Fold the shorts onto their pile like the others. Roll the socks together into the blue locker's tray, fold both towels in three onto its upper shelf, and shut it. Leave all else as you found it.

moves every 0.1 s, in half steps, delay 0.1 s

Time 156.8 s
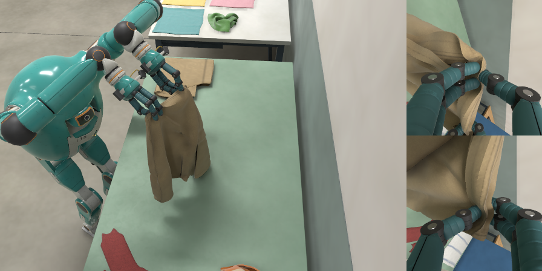C549 R454709449566562458552421467000t500502640i512517645m488516646e362695426 L471703472566562458552421467000t500513643i512499644m488500642e442689568

hold
hold
hold
hold
hold
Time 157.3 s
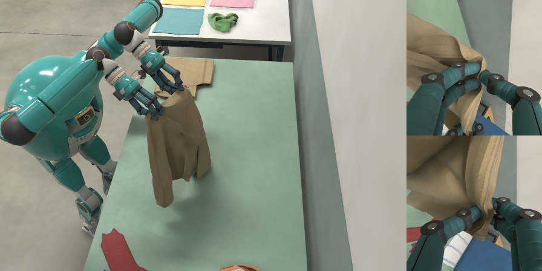C549 R454709449566562458552421467000t500502640i512517645m488516646e362695426 L471703472566562458552421467000t500513643i512499644m488500642e442689568

hold
hold
hold
hold
hold
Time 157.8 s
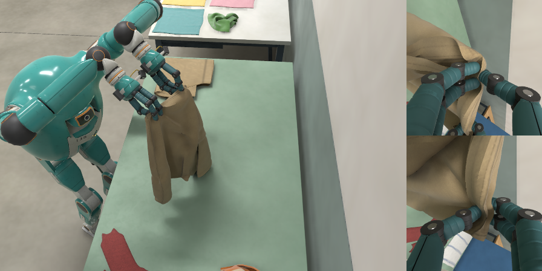C549 R454709449566562458552421467000t500502640i512517645m488516646e362695426 L471703472566562458552421467000t500513643i512499644m488500642e442689568

hold
hold
hold
hold
hold
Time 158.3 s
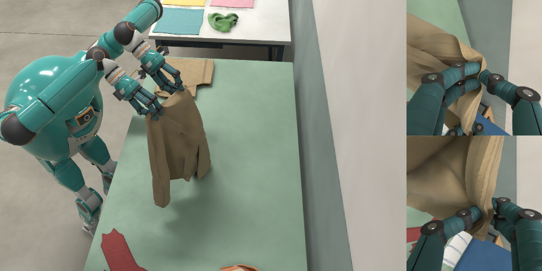C549 R454709449566562458552421467000t500502640i512517645m488516646e362695426 L471703472566562458552421467000t500513643i512499644m488500642e442689568

hold
hold
hold
hold
hold
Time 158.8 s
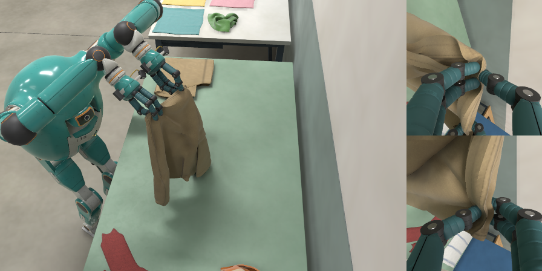C549 R454709449566562458552421467000t500502640i512517645m488516646e362695426 L471703472566562458552421467000t500513643i512499644m488500642e442689568

hold
hold
hold
hold
hold
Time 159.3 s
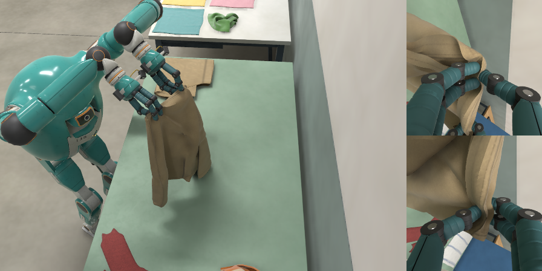C549 R454709449566562458552421467000t500502640i512517645m488516646e362695426 L471703472566562458552421467000t500513643i512499644m488500642e442689568

hold
hold
hold
hold
hold
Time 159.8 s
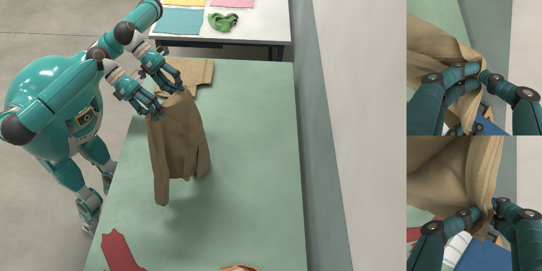C549 R454709449566562458552421467000t500502640i512517645m488516646e362695426 L471703472566562458552421467000t500513643i512499644m488500642e442689568

hold
hold
hold
hold
hold
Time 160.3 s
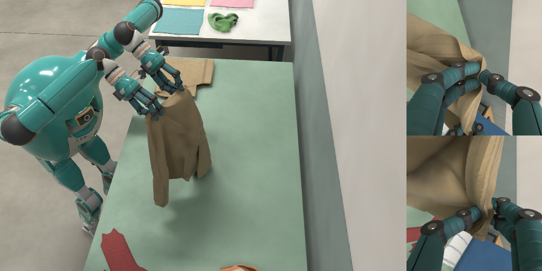C549 R454709449566562458552421467000t500502640i512517645m488516646e362695426 L471703472566562458552421467000t500513643i512499644m488500642e442689568

hold
hold
hold
hold
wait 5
L502500501
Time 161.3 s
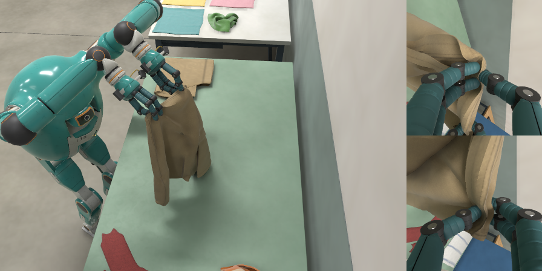C549 R454709449566562458552421467000t500502640i512517645m488516646e362695426 L471702472566562458552421467000t500513643i512499644m488500642e442689568

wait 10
B499500502
B492499509
B482498523
B470496538
B459494551
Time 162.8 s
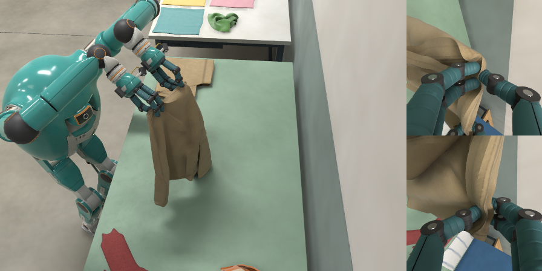C549 R454709459569562462555421471000t500502640i512517645m488516646e362695431 L469703483569562462554422470000t500513643i512499644m488500642e434689578

B451492561
B446491567
B444491570
B445491570
B447491567
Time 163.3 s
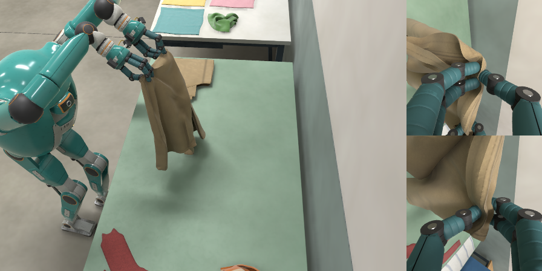C549 R441709501576562480560421485000t500502640i512517645m488515646e360695451 L449702529576562480560421485000t500513643i512499644m488500642e392689611

B453492559
B462494548
B473496535
B484498521
hold
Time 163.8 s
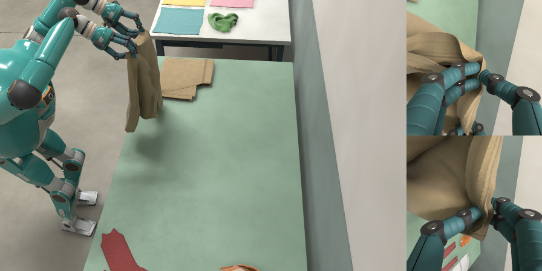C549 R426709525579561493561421495000t500502640i512517645m488515646e356695463 L430702554579561493561421495000t500513643i512499644m488500642e361689626

hold
hold
hold
hold
hold
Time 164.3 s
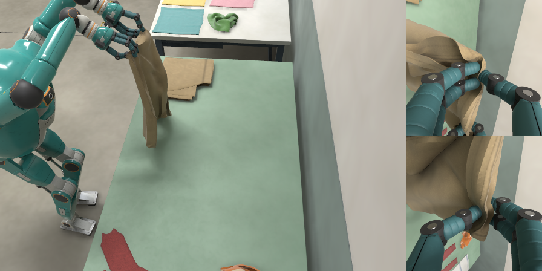C549 R427709525579562493561421495000t500502640i512517645m488515646e356695463 L431703554578562493561421495000t500513643i512499644m488500642e362689626

hold
hold
R500500500 L500500500
hold
hold
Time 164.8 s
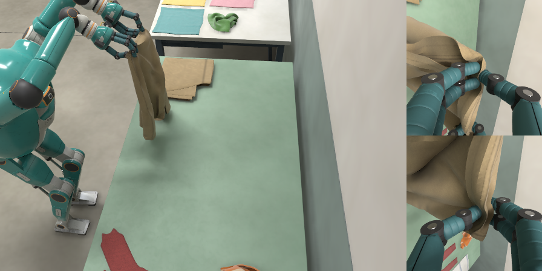C549 R427709525578562493561421495000t500502640i512517645m488515646e356695463 L431703554578562493562421495000t500513643i512499644m488500642e362689626

hold
hold
hold
hold
hold
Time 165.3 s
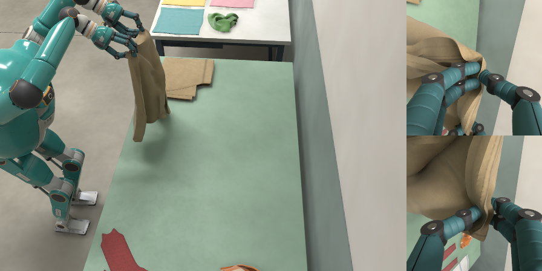C549 R427709525578562493562421495000t500502640i512517645m488515646e356695463 L431703554578562493562421495000t500513643i512499644m488500642e362689626

hold
hold
hold
hold
hold
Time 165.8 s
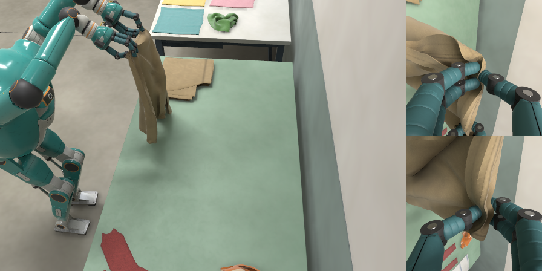C549 R427709525578562493562421495000t500502640i512517645m488515646e356695463 L431703554578562493562421495000t500513643i512499644m488500642e362689626

hold
hold
hold
hold
hold
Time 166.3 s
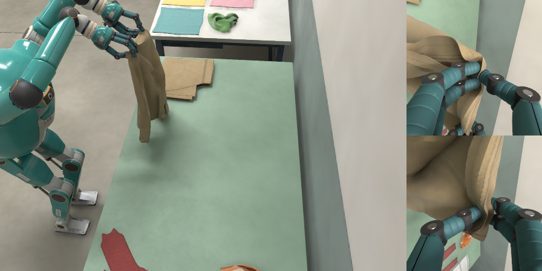C549 R427709525578562493562421495000t500502640i512517645m488515646e356695463 L431703554578562493562421495000t500513643i512499644m488500642e362689626

hold
hold
hold
hold
hold
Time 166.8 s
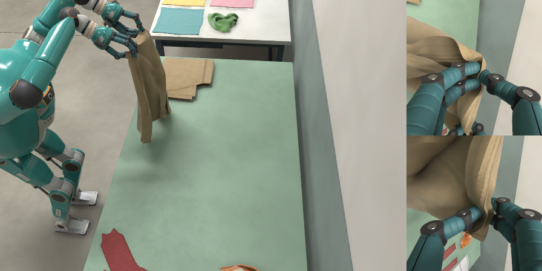C549 R427709525578562493562421495000t500502640i512517645m488515646e356695463 L431703554578562493562421495000t500513643i512499644m488500642e362689626

hold
hold
hold
hold
hold
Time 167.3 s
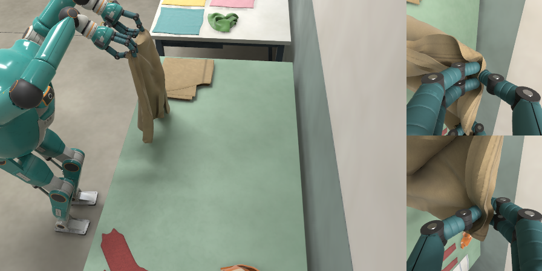C549 R427709525578562493562421495000t500502640i512517645m488515646e356695463 L431703554578562493562421495000t500513643i512499644m488500642e362689626

hold
hold
hold
hold
hold
